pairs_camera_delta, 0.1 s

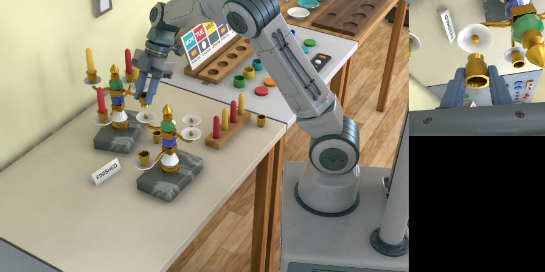R -165 -104 1627, -29 92 25, 77 38 -51, 28. Base. Camera 1153, -1 -80 -60

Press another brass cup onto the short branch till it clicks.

position x=+1 y=+3 z=+2 rotation rx=+0.0 ry=-0.2 rz=-0.1 grip=-11 | base forward=+0 left=+0 turn_left=+0.0
